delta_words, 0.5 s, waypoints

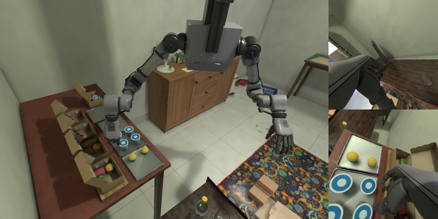R -231 674 644, -17 90 41, 16 44 -89, 34, tips 14 13 125, 23 80 126, 5 43 74, -11 40 66, -27 38 59. L 589 626 585, -1 98 -18, 6 18 98, 96, tips 15 12 123, 26 -105 124, 5 -106 125, -16 -106 122, -40 -102 103. Base. Camera 1583, 3 59 81, 100 -5 0

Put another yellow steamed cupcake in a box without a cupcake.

R right 151 down 43 near 20 tipnear 11 cw 1 tipright 5 open 1t500500500i500500500m500500500r500500500l500500500 L near 1 tipaway 0 B500500500
